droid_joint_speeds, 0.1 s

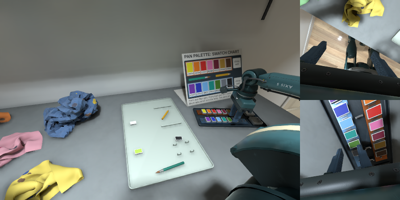R joints 71 101 -85 89 -86 77 -62, 296 -618 51, -1 0 -100, 77 -64 0, 35. L joints -17 128 50 130 134 -86 61, 283 210 283, 0 0 -100, 0 -100 0, 110. Torso joints 335. Base. Head -30 36. Camera 105 -44 479, 70 -40 -59, -50 -87 0

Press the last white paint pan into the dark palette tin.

[-0.11, -0.10, 0.15, 0.82, -0.21, 0.01, 2.21, 0.63, 0.00, 0.00, 0.00, 0.00, 0.00, 0.00, 0.00, 0.00, 0.000, 0.000, 0.000, 0.00, 0.00, 0.00]
